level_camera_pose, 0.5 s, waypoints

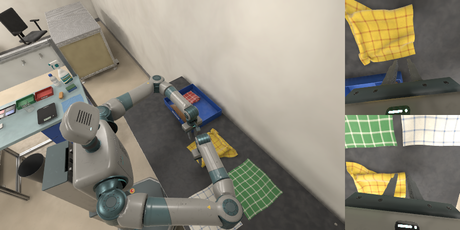R 52 1068 478, 1 100 0, -95 1 -32, 34. L 0 1065 671, -1 100 0, -86 -1 -51, 34. Base. Camera 1150, -10 77 63, 99 13 0
R513767370501600500405501468034 L500766418499600500414499449034 B500500500

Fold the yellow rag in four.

R505768385501600500402501520034 L517766428500600500401500512034
